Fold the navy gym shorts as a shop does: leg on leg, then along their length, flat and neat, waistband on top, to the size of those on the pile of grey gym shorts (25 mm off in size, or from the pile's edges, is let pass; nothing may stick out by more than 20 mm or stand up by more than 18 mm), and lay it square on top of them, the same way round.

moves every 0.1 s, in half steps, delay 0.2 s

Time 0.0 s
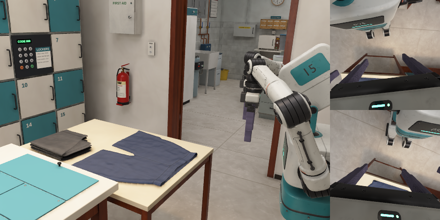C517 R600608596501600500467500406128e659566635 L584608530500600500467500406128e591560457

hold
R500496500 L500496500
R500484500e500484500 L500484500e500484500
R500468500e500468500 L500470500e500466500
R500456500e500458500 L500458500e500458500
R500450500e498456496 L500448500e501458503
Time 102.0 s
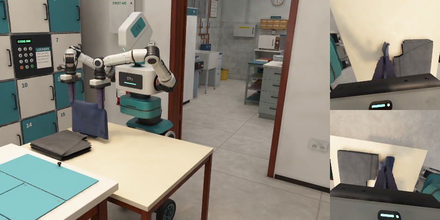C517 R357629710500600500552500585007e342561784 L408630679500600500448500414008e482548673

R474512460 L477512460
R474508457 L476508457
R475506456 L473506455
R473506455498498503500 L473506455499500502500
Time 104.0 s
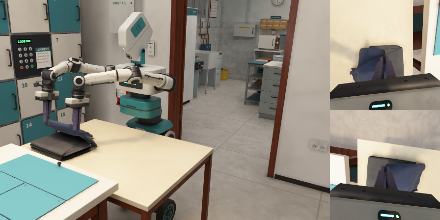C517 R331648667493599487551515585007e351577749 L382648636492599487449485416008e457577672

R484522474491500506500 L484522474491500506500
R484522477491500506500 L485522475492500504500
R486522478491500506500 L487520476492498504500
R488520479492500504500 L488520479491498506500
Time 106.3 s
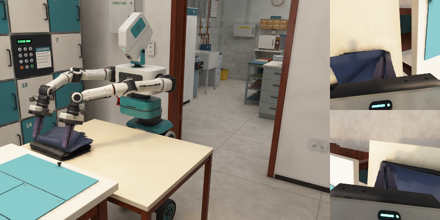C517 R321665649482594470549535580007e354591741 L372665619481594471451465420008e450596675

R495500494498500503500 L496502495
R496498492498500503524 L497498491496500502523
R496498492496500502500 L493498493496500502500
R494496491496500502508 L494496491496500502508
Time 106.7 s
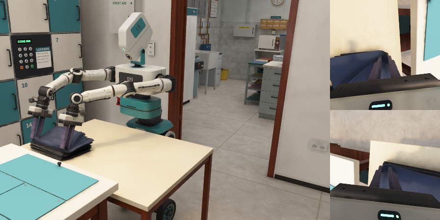C517 R320666648481593469548536580031e355593740 L371666617481593469452464420031e448598678

R494496491496500502500 L492498494496500502500
R497498491496500502507 L494496491496500502507
R496498492496500502500 L496496492496500502500
R496496492496500502500 L496498492496500502500
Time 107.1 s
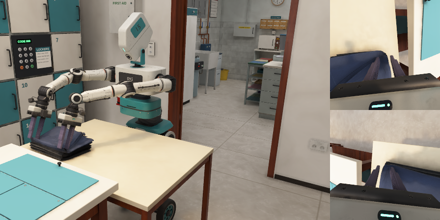C517 R319665647480592466548539579046e355593740 L370665616479592466452460422046e447599678

R496498495496500502500 L497498493
R496498495 L498498496
L497500498499500502500
hold
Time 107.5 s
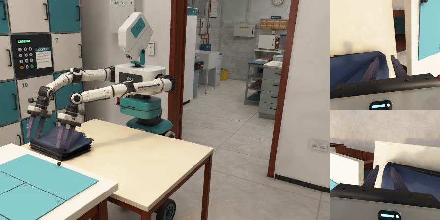C517 R318665645478591464547542577046e355593741 L369665614478591464453458422046e447599678

L501500498
hold
hold
hold
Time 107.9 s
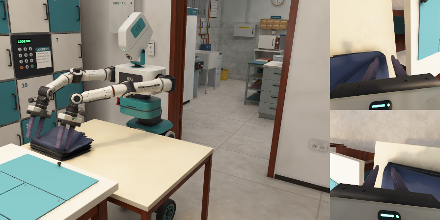C517 R318665645478591464547542577046e355593740 L369665614478591464453458423046e448598678

R500496500 L500494500
R500490500 L500490500501500498500
R502484501503500499500 L501486503
R502482504 L501484506504500498500
R505480506504500498500 L505478503
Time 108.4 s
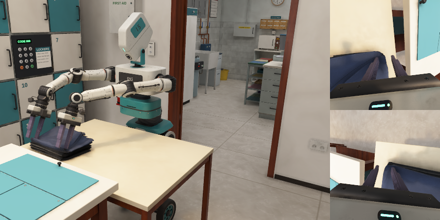C517 R318664645478591464547542577046e355592740 L369663614478591464453458422046e447599678

R506476509504500498524e503480499 L506476509504500498524e491494513
R508472510505500496500e503478499 L508472513505500496500e497484505
R508468513505500496500 L509470516505500496500
R512466521509500494500 L512464518508500496500
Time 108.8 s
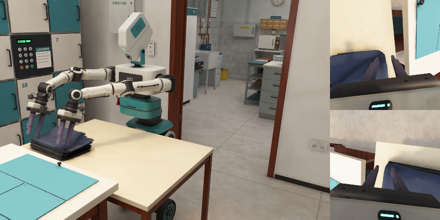C517 R319659646479592467548539579046e356589740 L370659615479592466452461421046e445598681

R515460527512500494500 L516460526512500494500
R520456534513500492500 L522456535513500492500e508464491
R524456539513500492500 L523456540514500490500e519460486
R525460542516500491500 L528458541514500490500e521462483
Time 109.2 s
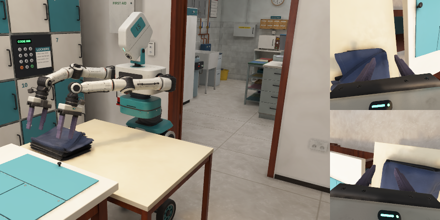C517 R321651651483595472549533581070e356585741 L372651619483594472451467419070e446592680

R525464542516500491500 L526464543514500490500
R526472540513500492500 L526472540513500492500
R521476539513500492500 L523476538515500493500
R521480536513500492500 L524480536513500492500
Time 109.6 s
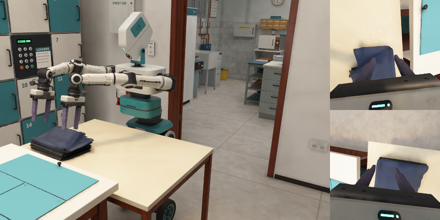C517 R327642659489598482551521584070e356578743 L378642628489598482449479417070e450584677

R520484534512500494500 L521484536512500494500
R519486533510500492500 L520486531511500495500
R518488530509500494500 L519488528509500494500
R516492526509500494500 L515492527509500494500
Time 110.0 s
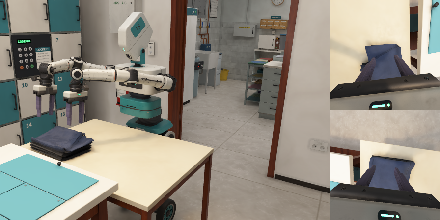C517 R331638667494599491552511585070e355575746 L382638636494599491448489415070e453579675

R515494525508500496500 L515494525509500494500
R512496521507500497500 L514496519508500496500
R510498517505500496500 L510498517505500496500
R506500509 L505498511
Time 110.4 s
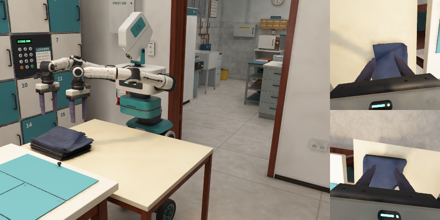C517 R335636673498600497552503585070e354573748 L386636642498600498448497415070e455577674

L502500504
hold
hold
R508500510497502493500 L502500504
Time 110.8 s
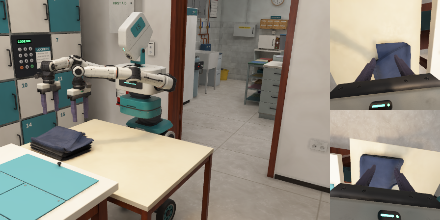C517 R336635676500600500552500585070e353572749 L387635645500600500448500415070e456576673

R517500521494504488500 L504500508
R519500528490504486500 L506500512502500501500
R520502531490504486500 L510500514503500499500
R522504532490506483500 L512500518
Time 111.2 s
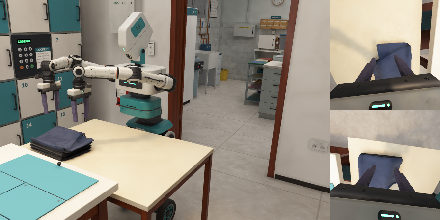C517 R338635678504600497553500585070e350572753 L388635645500600500448500415070e458576672

R525504534488506482500 L514500522
R527506535486506481500e469506569 L519500525501500498500
R527508535488506479500 L519500528
R527510535486506478500 L520500531503500499500
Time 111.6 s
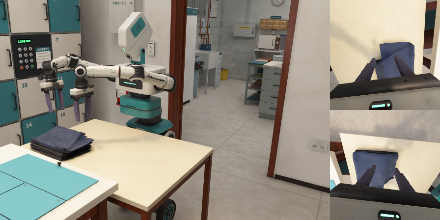C517 R343636685516598489557501582070e342572767 L390635649500600501448501415070e462573669

R527510535486508478500 L522498532504500498500e526482491
R528512537486508478500 L523498533e525482493
R528514534483508479500 L523500533504500498500e525486493
R529514532482506477500 L524500536
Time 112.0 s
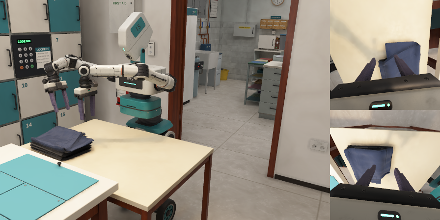C517 R348638692528594478560501580070e336576783 L394635655501600502448502415070e468570666

R527514531483506479500 L525500537504500498500
R527516531483508479500 L525500537
R526518530483508479500 L525500537
R525522527482506480500 L525500537504500498500
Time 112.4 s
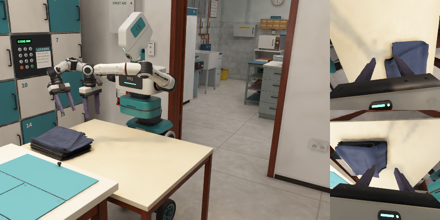C517 R355641700542583463565500576070e334584800 L400635664503600504448505415070e474567664

R523524526482506480500 L524500536
R525526524482508480500 L522500532504500498500
R524528522481508482500 L522500532
R522530520483506483500 L520500531
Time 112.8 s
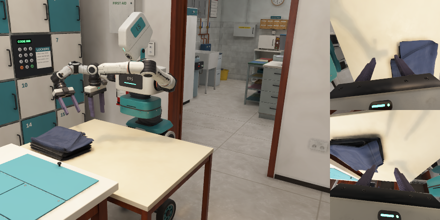C517 R361646706551570450570500572070e335592814 L406635672503600506448507415070e478565663

R521530519484506484500 L519500528502500497500
R520530516484506484500 L517500524
R519530515485506487500 L516500523503500499500
R517528514486506488500 L514500519503500499500
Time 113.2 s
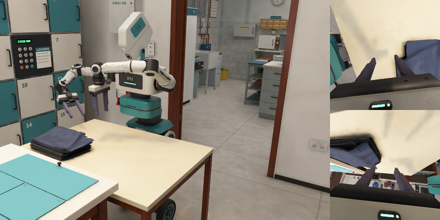C517 R366652710556555439574500568070e338598825 L410635678504600507448508415070e481563663

R516526511486504488500 L511500515
R513526509488504489500 L508500513
R512522508488504492500 L505500511
R508512506493502495500
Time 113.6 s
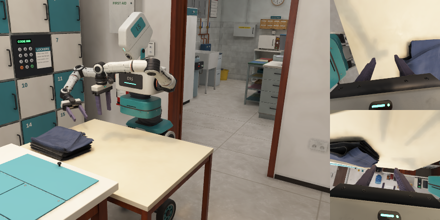C517 R370658713558542431577500564070e340601829 L413635682505600509448510415070e483562662

L502500501
hold
hold
R493500503503502495524 L499500502
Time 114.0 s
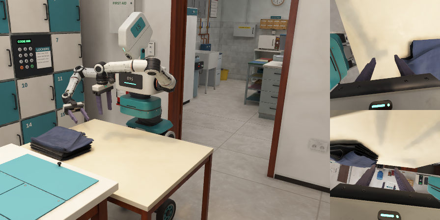C517 R371661714558536427578500563070e340602830 L414635684505599509448510415070e484562662

R487498505504502491500
R484498509505502489500 L496498502
R484498509506504487500 L496498502
R483498507507504486500 L495498504
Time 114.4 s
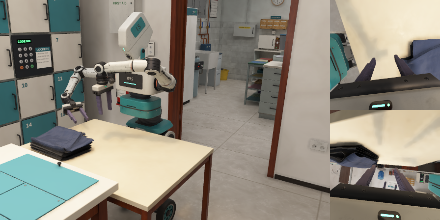C517 R369661715559535427579495562070e340602830 L414635684505599509448510415070e484562662

R481498506507502486500 L495500504
R482498505507504486500 L495500504
R482498505509504487500 L494498505
R479498505510504485500 L494498508
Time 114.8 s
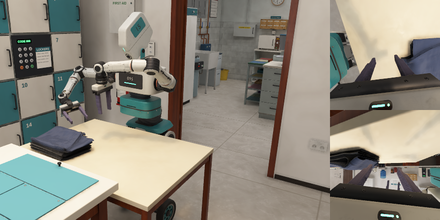C517 R365661717561533428579483559094e340602830 L413635685505599509448510415070e483562663

R479498502510504482500 L493498507
R482498502510504482500 L494498505
R480498501510504482500 L494498505
R480498501511504481500 L493498507
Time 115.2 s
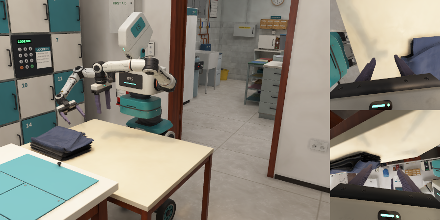C517 R361660718563530428578469555094e340602829 L411635686505599509448510415070e481562664

R480498501511504481500 L490498508
R480500501513502482500 L490498508
R480500498514502480500 L490498508
R482498495515504479500 L492498509
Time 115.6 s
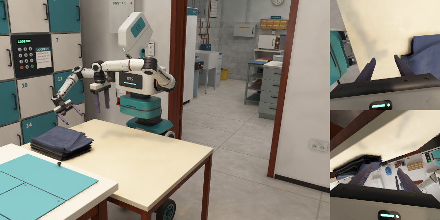C517 R357660718565527429574454550094e339603826 L410634688505599509448510415070e479561664

R483498496515504479500 L490498510
R483498496513504477500e490496476 L489498509
R482500495514504476500e491500472 L490498508
R480500491517504475500e493504475 L492498509
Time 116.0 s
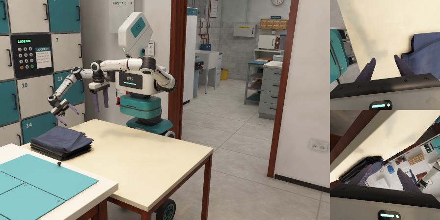C517 R353659717567524430566438542094e337604822 L407634690505599509448510415070e477561666

R481502489520504475500e492504470 L490498510
R480498486518504474500 L489496509
R480500486519502472500 L490496508
R480502486521502473500 L492498509
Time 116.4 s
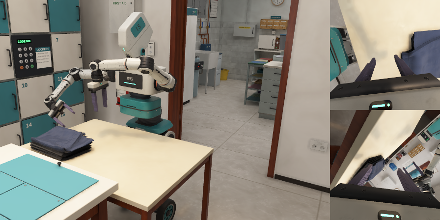C517 R349659715569521431556423532094e335604816 L406633692505599509448510415070e475561667

R480500484520502475500 L492498509
R481498482519502476500 L492498509
R482500480519502476500 L490498508
R484500481518502478500 L490498508
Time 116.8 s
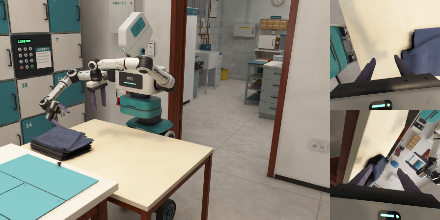C517 R344659712572517433537409517094e333606807 L403632694505599509448510415070e473561668

R484500481514502480500 L493498507
R485500483511500484500 L493498507
R488500479509500487500 L494498505
R490502479508500488500 L494498505
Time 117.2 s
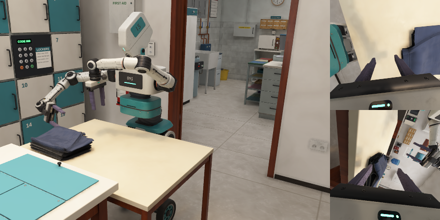C517 R340659708574513434523403506094e333608799 L402632695505599509448510415070e471561670

R493500478507500490500 L494498505
R496500478507498493500 L494500505
R500500476506498492500 L495500504
R501502474505500493500 L496500502
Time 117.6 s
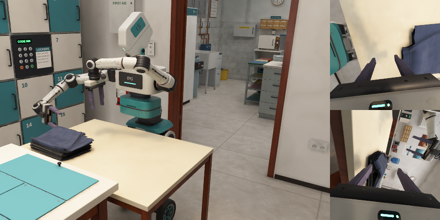C517 R338659703575511435513401499094e333611791 L400632697505599509448510415070e469560671

R503502475505500493500 L496498502
R502500477503498495500 L498498503
R500502478502498497500 L499500502
R502500487501500498500
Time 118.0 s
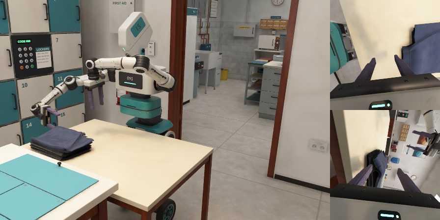C517 R338659698577509437508400495094e334614784 L399631697505599509448510415070e468561672

hold
hold
hold
hold
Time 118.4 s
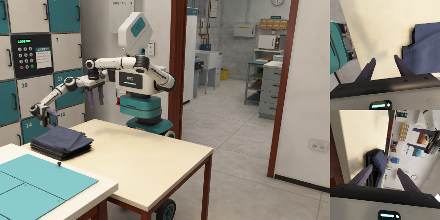C517 R339659695577509437507400495094e335615781 L399631697505599509448510415070e468561672

hold
R502500497
R506500495
R509500494
R511498495500498500500
R512498494
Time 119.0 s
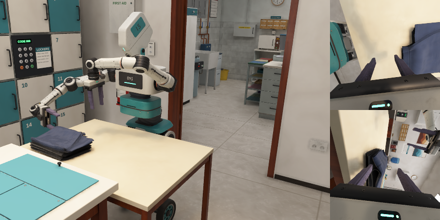C517 R339659695577509437507400495094e335615781 L399631697505599509448510415070e468561672

R512500494
R513500495500498500500
R516498491
R517498490500498500500
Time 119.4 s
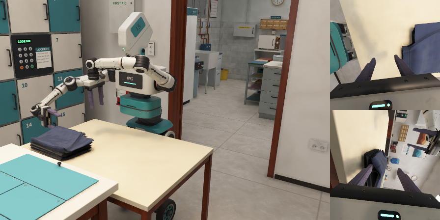C517 R342659693578509438507400495094e335614781 L399631697505599509448510415070e468561672

R517498490500498500500
R518496488500496500500
R521496488
R521498488500498500500
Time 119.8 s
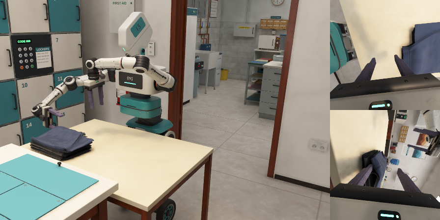C517 R345659691579509439507400495094e335614781 L399631697505599509448510415070e468561672

R518498488500496500500e502492487
R518498488
R518500488500498500500
R520500489500498500500
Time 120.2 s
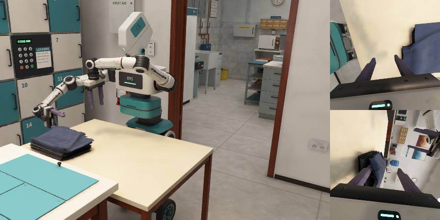C517 R350658689580509441507400495094e335613779 L399632697505599509448510415070e468561672

R520498489500496500500
R518498488
R515500489500498500500
R517500490500498500500
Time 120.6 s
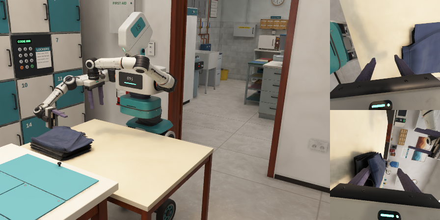C517 R354658686582509443507400495094e335612777 L399631697505599509448510415070e468561672

R517500490500498500500
R516498491500496500500
R513500492
R506500495
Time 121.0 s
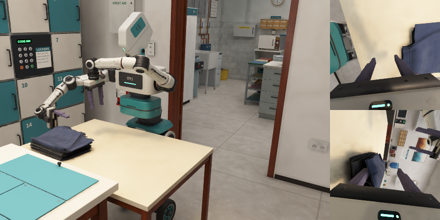C517 R357658684583509444508400495094e336612776 L399631697505599509448510415070e468561672

hold
hold
R508498496
R516498491
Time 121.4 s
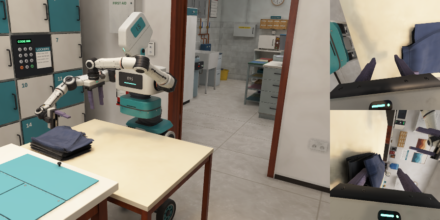C517 R359658683583509445508400495094e336612774 L399631697505599509448510415070e468561672

R517498490
R514498490500500500486
R509498494
R504498498
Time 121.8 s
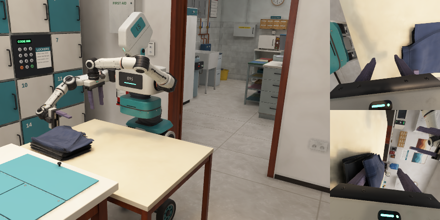C517 R362657681583509445508400495094e336612774 L399631697505599509448510415070e468561672

R501498498
R501498498500500500486
hold
hold
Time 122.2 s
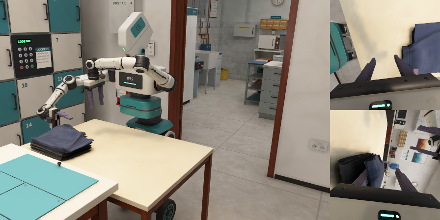C517 R363657680583509445508400495080e336611774 L399631697505599509448510415070e468561672

R498500499500500500486
hold
R500498500
R500498500500500500486
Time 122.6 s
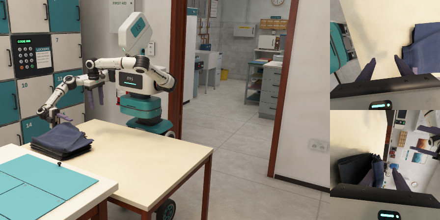C517 R363657680583509445508400495052e336611774 L399631697505599509448510415070e468561672

hold
R498500499500500500488
hold
R501498498
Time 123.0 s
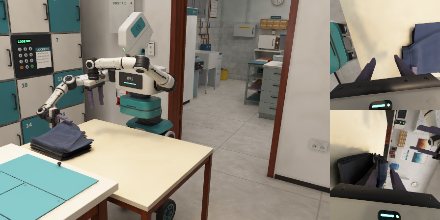C517 R363657680583509445508400495038e336611774 L399631697505599509448510415070e468561672

R501498498500500500488
hold
R498498499500500500493
R498498499500500500493
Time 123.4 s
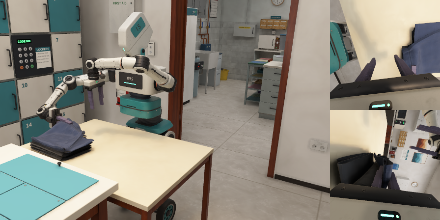C517 R363657680583509445508400495014e336611774 L399631697505599509448510415070e468561672

hold
hold
hold
hold
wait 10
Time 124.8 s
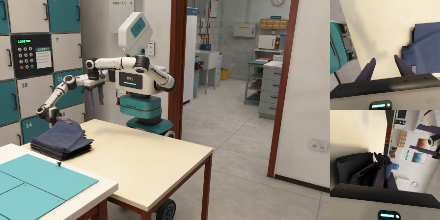C517 R362656680583509445508400495008e336611774 L399631697505599509448510415070e468561672

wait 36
R500498500
hold
hold
hold
R498498499
hold
hold
hold
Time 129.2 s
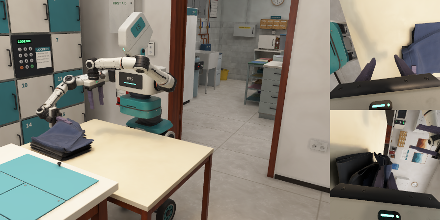C517 R362656680583509445508400495008e336611774 L399631697505599509448510415070e468561672

hold
R500498500
R499494497
R498490496
R498488496
R498484496
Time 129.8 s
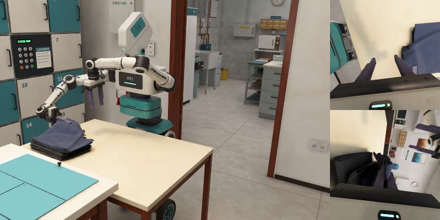C517 R362655679583509445508400495008e336611773 L399631697505599509448510415070e468561672

R498482496
R496480495
R496478495
R496478495
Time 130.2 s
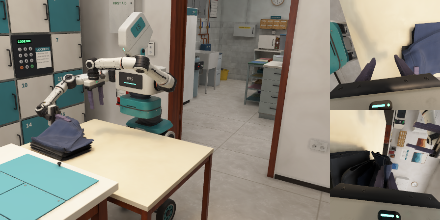C517 R362652678583509445508400495008e336609774 L399631697505599509448510415070e468561672

R496478495
R496476495498500499500
R496478495
R496480495
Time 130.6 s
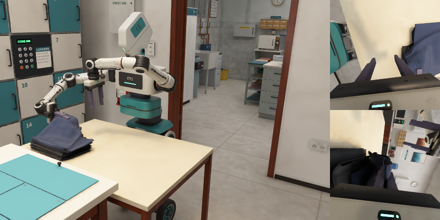C517 R361647677583509445508400495008e335607774 L399631697505599509448510415070e468561672

R496480495
R498482496
R498486496
R498490496
